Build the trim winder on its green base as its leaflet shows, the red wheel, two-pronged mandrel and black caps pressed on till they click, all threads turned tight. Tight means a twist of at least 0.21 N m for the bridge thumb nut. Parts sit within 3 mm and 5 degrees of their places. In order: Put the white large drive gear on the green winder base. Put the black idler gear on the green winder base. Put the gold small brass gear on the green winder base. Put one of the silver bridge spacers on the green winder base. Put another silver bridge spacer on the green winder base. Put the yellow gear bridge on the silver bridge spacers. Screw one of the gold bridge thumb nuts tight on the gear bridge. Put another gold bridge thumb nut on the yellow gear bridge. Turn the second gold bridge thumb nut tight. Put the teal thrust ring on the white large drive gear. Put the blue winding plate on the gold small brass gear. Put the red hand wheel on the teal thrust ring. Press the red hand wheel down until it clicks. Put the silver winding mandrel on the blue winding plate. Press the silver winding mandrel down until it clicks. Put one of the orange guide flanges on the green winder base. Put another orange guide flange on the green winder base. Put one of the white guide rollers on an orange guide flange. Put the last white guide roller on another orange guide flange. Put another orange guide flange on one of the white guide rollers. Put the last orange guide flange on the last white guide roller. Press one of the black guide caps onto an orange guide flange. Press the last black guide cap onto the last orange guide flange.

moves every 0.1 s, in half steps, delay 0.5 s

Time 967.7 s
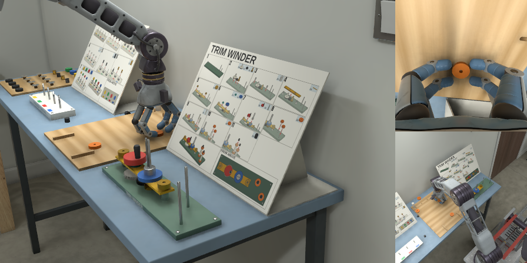C520 R467623583500600500575500566029t518477630i518523630m482523630r482477630e392509554

hold
Ri500495500m500495500r500505500
Rt500502500i500495500m500495500r500505500
Rt500502500i500495500m500495500
Rt500503500i500495500m500495500r500505500
Rt500503500i500495500m500495500r500505500
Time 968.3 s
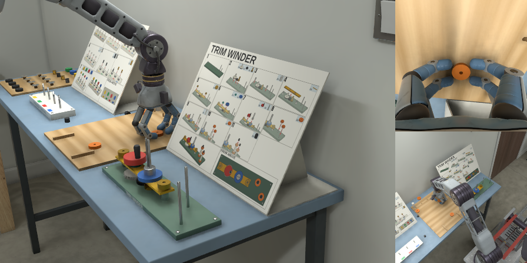C520 R467623583500600500575500566026t518479631i518522630m482522630r482478630e393509554

Rt500504500i500495500m500495500
Rt500501500i500500501m500500501r500499500
R500502500498502500500t500501498i500496498m500496498r500504498
Rt500504496i500493495m500493495r500508495
R500502500500500500500t500504497r500508496
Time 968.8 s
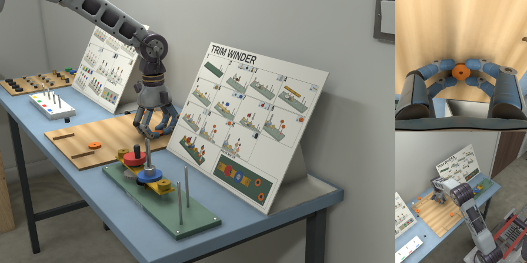C520 R467623583500600500575500566015t518484631i518514630m482515630r482485630e393509554

Rm500493496
hold
hold
R500482498
R498464492
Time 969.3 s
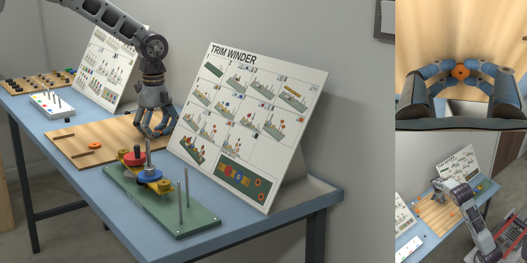C520 R467623583500600500575500566011t518485630i518513630m482513630r482486630e393510555

R495452464
R491452436
R491454414
R494462407
R501464401
R505466400
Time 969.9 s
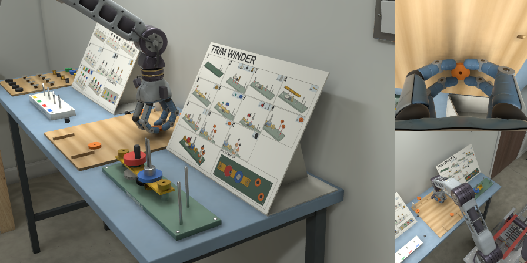C520 R467618582500600500575500566011t518485630i518513630m482513630r482486630e391508554

R511466401
R515468402
R522468402
R526468403
R530470404
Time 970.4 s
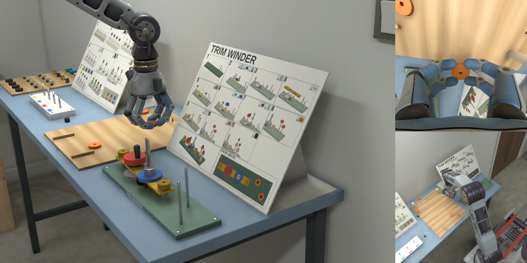C520 R466607558500600500575500566011t518485630i518513630m482513630r482486630e385500542

R533472406
R537472405
R539472406
R541476408
R543480407500500498500
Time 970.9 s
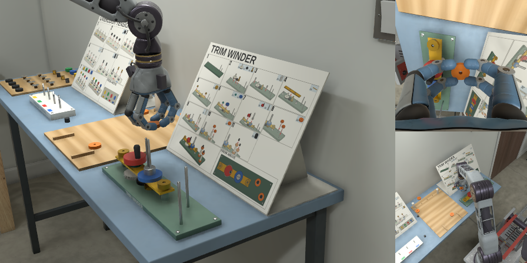C520 R471598532500600500575500566011t518485630i518513630m482513630r482486630e384498530

R545484405i500492495m500492495r500509495
R543488405
R539498404m500491495
R533506406t500505498i500491495r500510495
R524516420m500490495
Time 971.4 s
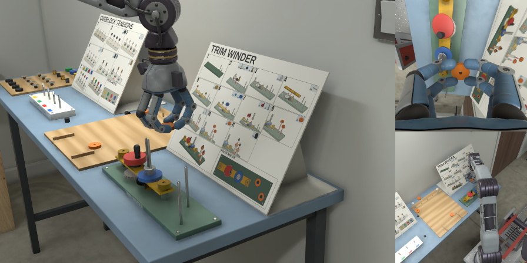C520 R481591506500600500575500566011t518485630i518513630m482513630r482486630e390503519

R514524439
R505526462
R502520483
R501512496
hold
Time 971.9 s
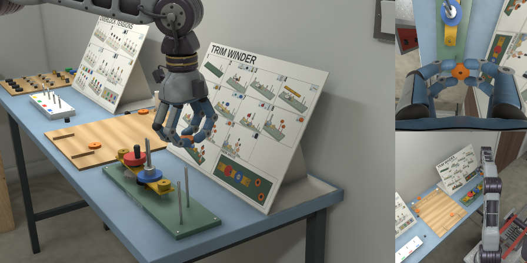C520 R492590481500600501575500566011t519485630i518513630m482513630r482486630e400514507

hold
hold
hold
hold
Rr500511494
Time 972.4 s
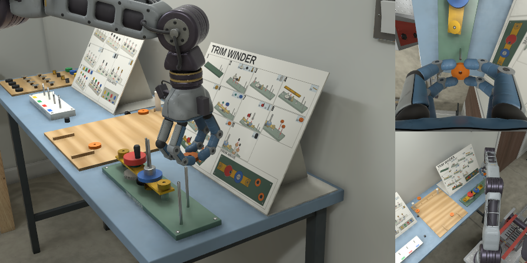C520 R493595474500600500575500566011t519485631i518512630m482513630r482486631e404520502

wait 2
R492508508499500502500
R485518516497500505500
R487522515
R492520510499500502500
R497516505
R499512502
R500508500
hold
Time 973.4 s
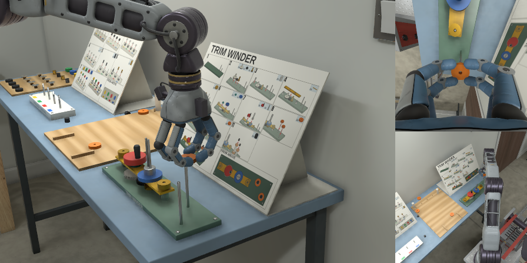C520 R491597476499600499575502566011t519485631i518512630m482513630r482486630e403518503

Ri500490495m500490494r500512493
hold
R500502500
R500516500
R500532500
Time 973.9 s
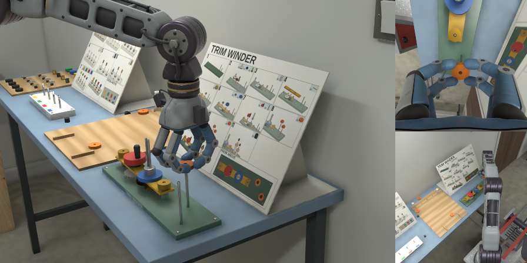C520 R490601477498600498575503566011t519485631i518513630m482513630r482486630e403518504

R500544500
R500550500
R500552500
R500552500
R500548500
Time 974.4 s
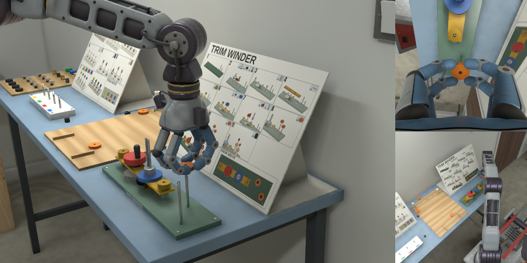C520 R490602477498600498575503566011t519485631i518512630m482513630r482486630e403519504

R500540500
R500528500
R500518500
R500508500
hold
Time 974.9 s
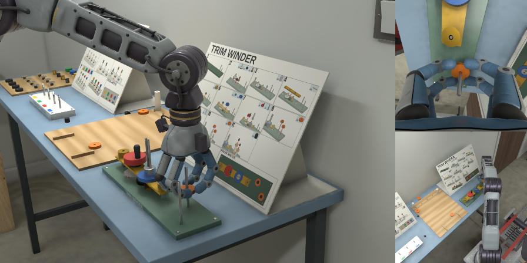C520 R490615477497600498575503566011t519485631i518512630m482513630r482486630e406522503

hold
Rt500503499i500495498m500495498r500506497
R500500500500502500500t500500501i500499500m500499500r500501500
Rt500499500i500501500m500501500r500499500
hold
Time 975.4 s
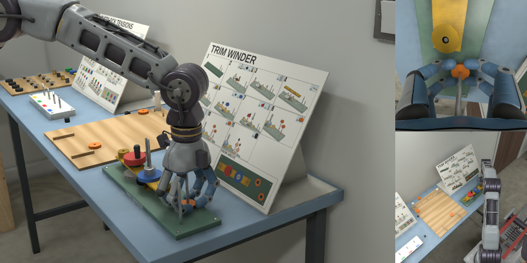C520 R490622477498600498575503566011t519485631i518512630m482513630r482486630e408525503

Rt500498500i500502500m500502500r500498500
Rt500498500i500502500m500502500r500498500
Rt500495500i500505500m500506500r500495500
Rt500494500i500508500m500508500r500493500
hold
hold
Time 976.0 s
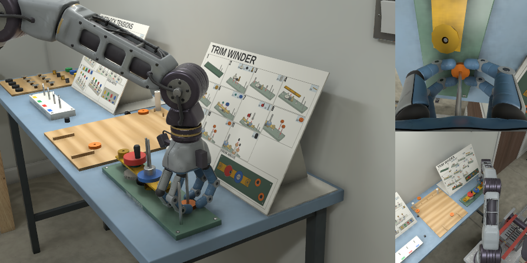C520 R490622477497600498576503565013t519484631i518513631m482513631r482485631e408525503

Rr500499500
Rt500501500
Rt500499500i500502500m500502500r500498500
R500498500500502500500
R500480500500500500500
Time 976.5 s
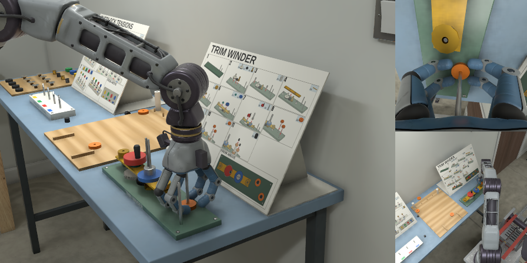C520 R490622477497600498576503565026t519478631i518520631m482521631r482479631e408525503

R500458500
R500430500
R498410500
R494398508
R488406517500502500500
R471424542500504500500
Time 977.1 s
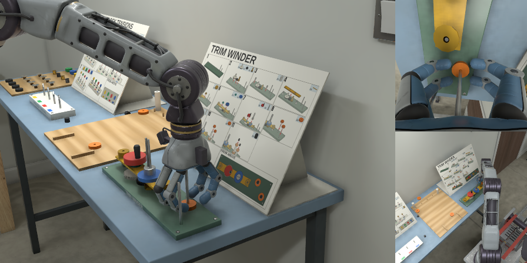C520 R490619477498600498576503565031t519476631i518524631m482524631r482476631e407524503

R454448567500506500500
R443468580500506500500
R440484584500506500500
R438496585502506500500
R438506585502504500500
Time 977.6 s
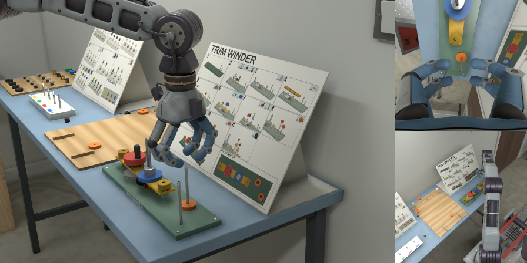C520 R488596480498600498576503564031t519476631i518524631m482524631r482476631e401516505

R438514583502504500500
R438520585500504500500
R440524583500504500500
R440526583502504500500
R442528582502506500500
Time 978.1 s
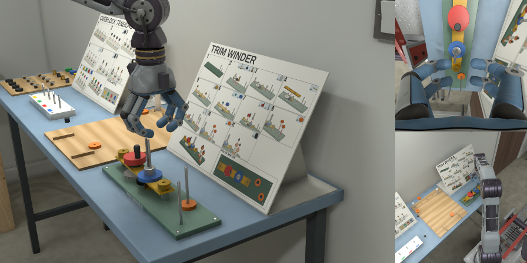C520 R473590501499600499580502560031t519476631i518524631m482524631r482476631e386500516

R442530582
R441532580500504502500
R441532580
R442532582502504500500
R440532583
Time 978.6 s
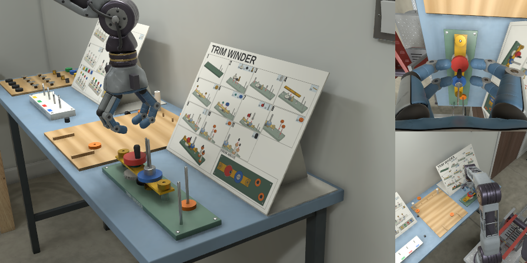C520 R456596524500600499582501557031t519476631i518524631m482524631r482476631e373491525

R441532580502502500500
R445530577502502500500
R452528567502504501500
R462526555
R477524532
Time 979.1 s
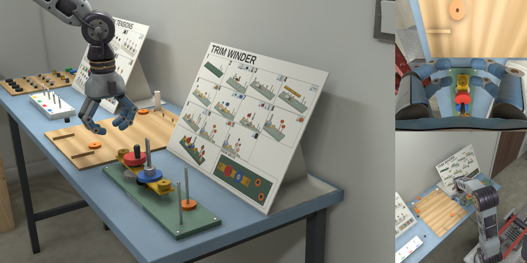C520 R440605546500600499584500554031t519476631i518524631m482524631r482476631e365487533

R489520515
R497512505
R499504502500500500500
hold
hold
